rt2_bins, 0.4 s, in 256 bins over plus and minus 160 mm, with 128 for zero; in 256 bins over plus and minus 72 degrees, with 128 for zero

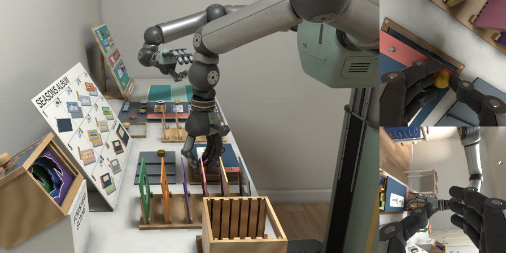R 531 -91 230, -55 84 -1, -1 0 100, 20, tips 0 -20 145, 23 18 146, 0 18 147, -23 18 147. L 514 268 48, 0 1 -100, 90 43 0, 20, tips 0 17 145, 23 -12 145, 0 -20 147, -23 -14 145. Base. Camera 628 1124 471, -9 -93 -35, -100 9 1

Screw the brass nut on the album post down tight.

0 128 128 128 128 128 128 215 128 128 128 128 128 128 128 128 128 128 128 128 128 127 128 128 129 37 245 128 128 128 128 128 128 128 128 128 128 128 128 128 128 128
